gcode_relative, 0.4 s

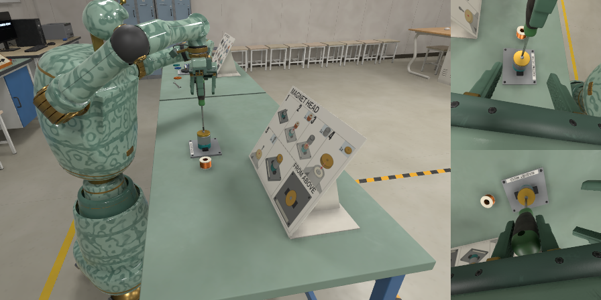R 473 23 238, 1 0 -100, -29 96 -1, 32. L 455 121 207, 11 -73 -68, -99 -15 0, 72. Base. Camera 739 -954 540, -16 86 -48, 99 17 -2

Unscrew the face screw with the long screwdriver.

T1 G91 G1 X-1.1 Y0.7 Z0.1 A0.4 B-0.2 C-44.8 S0.0
